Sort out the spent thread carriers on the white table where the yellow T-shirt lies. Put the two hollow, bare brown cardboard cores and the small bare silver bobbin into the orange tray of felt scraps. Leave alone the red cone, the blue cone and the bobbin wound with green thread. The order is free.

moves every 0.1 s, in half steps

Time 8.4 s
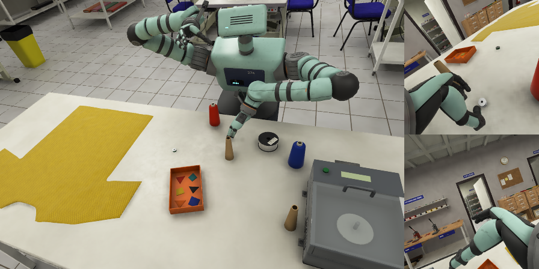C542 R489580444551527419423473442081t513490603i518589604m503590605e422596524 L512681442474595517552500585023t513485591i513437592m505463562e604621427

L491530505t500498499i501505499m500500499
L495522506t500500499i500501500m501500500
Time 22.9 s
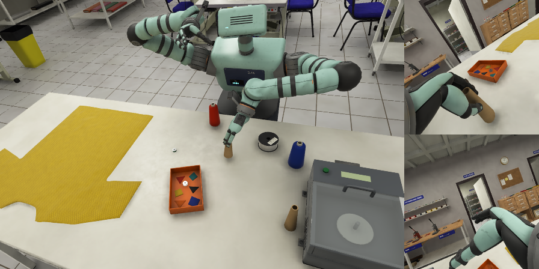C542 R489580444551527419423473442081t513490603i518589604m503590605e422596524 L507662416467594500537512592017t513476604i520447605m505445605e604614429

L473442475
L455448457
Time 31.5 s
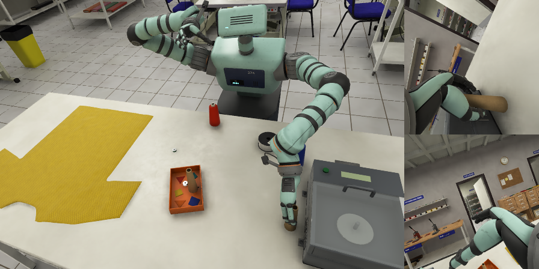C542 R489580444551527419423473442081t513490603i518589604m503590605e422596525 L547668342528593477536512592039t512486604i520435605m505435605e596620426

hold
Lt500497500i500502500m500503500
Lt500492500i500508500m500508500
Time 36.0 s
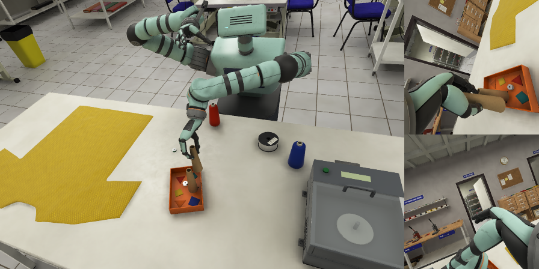C542 R489580444551527419423473442081t513490603i518589604m503590605e422595524 L475651393518593469566512574018t512476604i520446606m505446605e558607439

L453520521500506502500
L483522508500504500500
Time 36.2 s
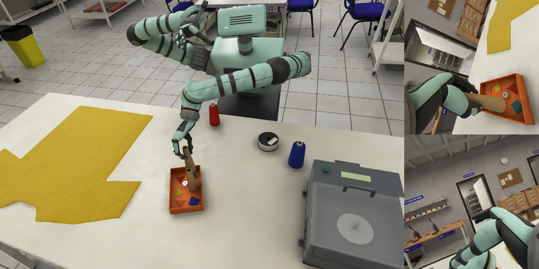C542 R489580444551527419423473442081t513490603i518589604m503590605e422595524 L470654395517593468568512573018t512476604i520446606m505446605e553609441

L500514502
L504502500500502502500
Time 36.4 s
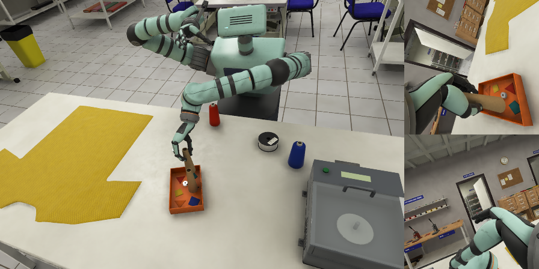C542 R489580444551527419423473442081t513490603i518589604m503590605e422595524 L470655395517593468568512572018t512476604i520446606m505446605e552611441

hold
hold
hold
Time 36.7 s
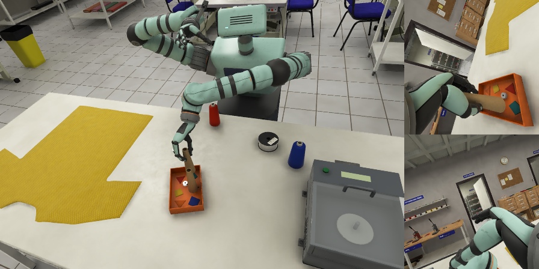C542 R489580444551527419423473442081t513490603i518589604m503590605e422596524 L470655395516593468568513572018t512476604i520446606m505446605e553611441

L504498502
L504502502
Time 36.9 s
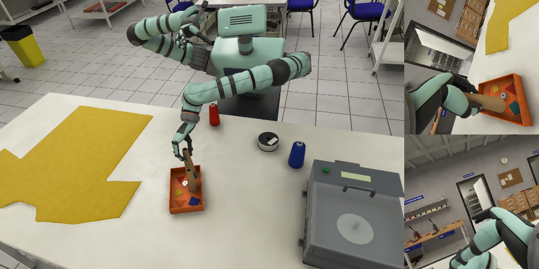C542 R489580444551527419423473442081t513490603i518589604m503590605e422596524 L470655395516593468568513572018t512476604i520446606m505446605e553611441

L506508505
L508520505502500502500
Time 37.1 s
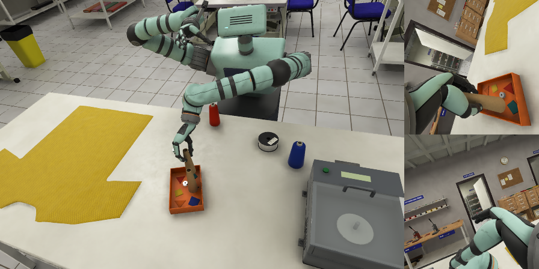C542 R489580444551527419423473442081t513490603i518589604m503590605e422596524 L471657395516593468568513572018t512476604i520446606m505446605e553611440

L508534505504500502500
L508538505504500502500
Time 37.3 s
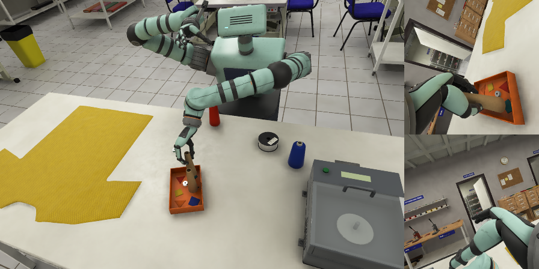C542 R489580444551527419423473442081t513490603i518589604m503590605e422595524 L471662396515594470568512572018t512476604i520446606m505446605e554612439

L506528503
L504518502
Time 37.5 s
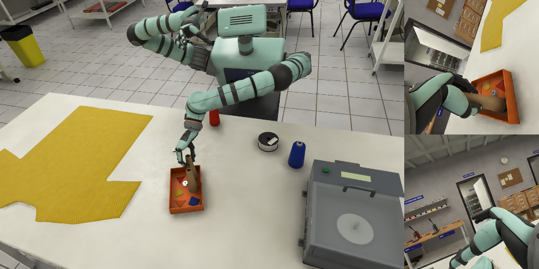C542 R489580444551527419423473442081t513490603i518589604m503590605e422596524 L471665395515594470568512572018t512476604i520446606m505446605e554614438

L502512502
L502506502
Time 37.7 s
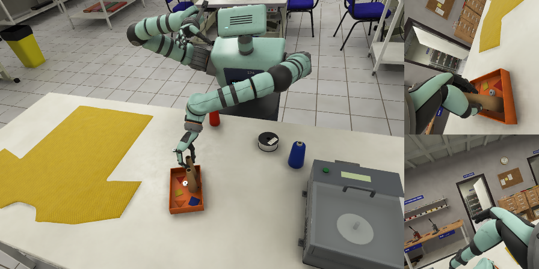C542 R489580444551527419423473442081t513490603i518589604m503590605e422596524 L471666396515594470568512572018t512476604i520446606m505446605e554615438

hold
hold
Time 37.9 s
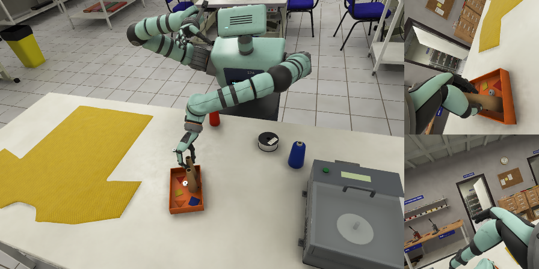C542 R489580444551527419423473442081t513490603i518589604m503590605e422596524 L471667396515594470568512572018t512476604i520446606m505446605e554615438

L504496500
hold
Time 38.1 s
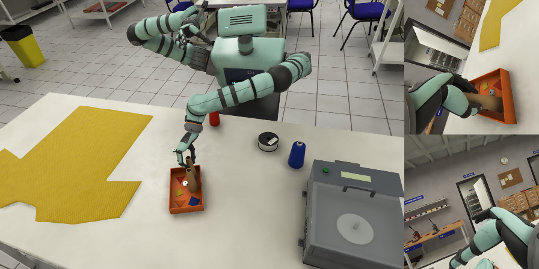C542 R489580444551527419423473442081t513490603i518589604m503590605e422596524 L471667396515594470568512572018t512476604i520446606m505446605e554615438

hold
hold
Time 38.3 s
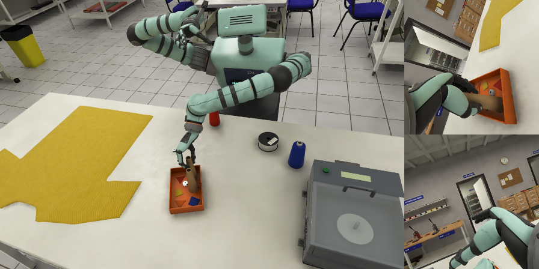C542 R489580444551527419423473442081t513490603i518589604m503590605e422596524 L471667395515594470568512572018t512476604i520446606m505446605e554615438

L504496500
hold
L504496502
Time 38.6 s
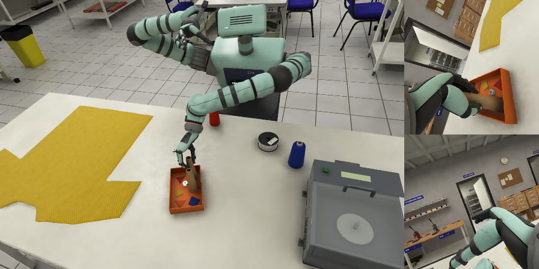C542 R489580444551527419423473442081t513490603i518589604m503590605e422596524 L471667395515594470568512572018t512476604i520446606m505446605e554615438

Li499505498
hold
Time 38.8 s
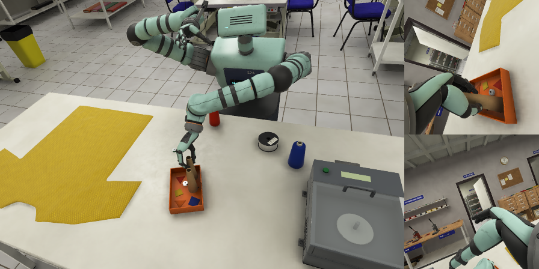C542 R489580444551527419423473442081t513490603i518589604m503590605e422596524 L471667395515594470568512572017t512476604i520446605m505446605e554615438

Lt500493498i499504498m500504498
Lt500498500i500501500m500501500
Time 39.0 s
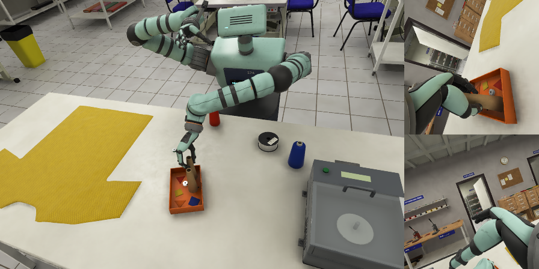C542 R489580444551527419423473442081t513490603i518589604m503590605e422596524 L471667395515594470568512572018t512477604i520446605m505446605e554615438

L504498500t500501500i500499501m500499500
Li500498501m500498500
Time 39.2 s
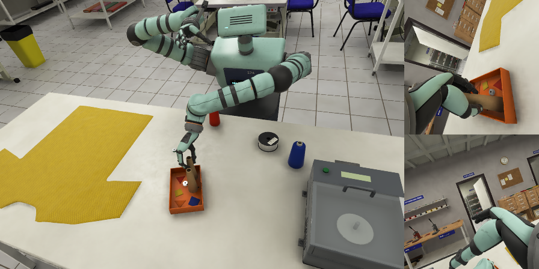C542 R489580444551527419423473442081t513490603i518589604m503590605e422596524 L471667395515594470568512572020t512478605i520445606m505445605e554615438

Lt500501500i500498500m500498500
Lt500502500i500497500m500497500
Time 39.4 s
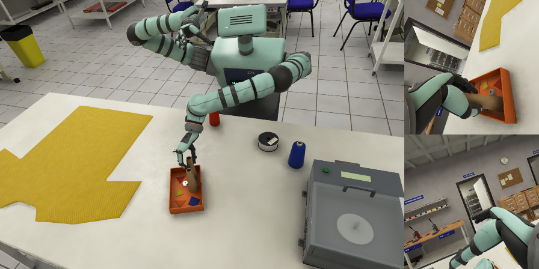C542 R489580444551527419423473442081t513490603i518589604m503590605e422596524 L472667395515594470568512572022t512478604i520444606m505444605e554615438

Lt500506500i500493500m500494500
Lt501509500i500491500m500491500
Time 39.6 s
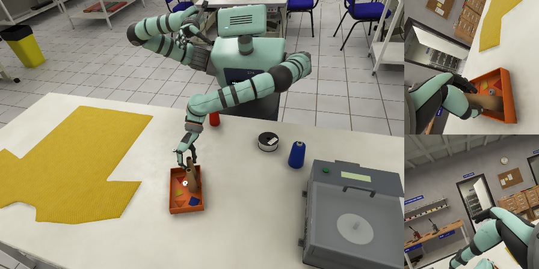C542 R489580444551527419423473442081t513490603i518589604m503590605e422596524 L472667395515594470568512572029t512481604i520440606m505440605e554615438

L502488502t501507500
L502476502
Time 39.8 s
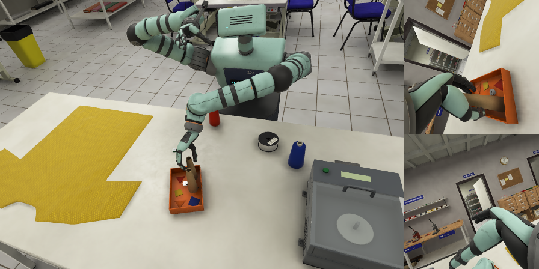C542 R489580444551527419423473442081t513490603i518589604m503590605e422596524 L471665395515594470568512572038t513486604i520435606m505435605e554615438

L506456503e500492502
L508434505m501500500e506482505
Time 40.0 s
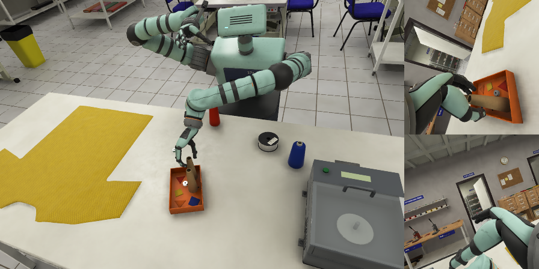C542 R489580444551527419423473442081t513490603i518589604m503590605e422595524 L472660395515594470568512572040t513487604i520435606m505434605e555613438

L520420516
L535416530
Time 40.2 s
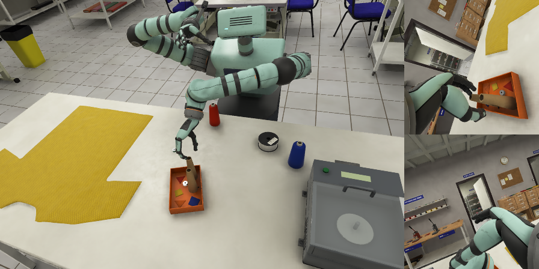C542 R489580444551527419423473442081t513490603i518589604m503590605e422596524 L474651398515594470568512572040t513487604i520435606m506434605e557609439

L551424544
L562444553
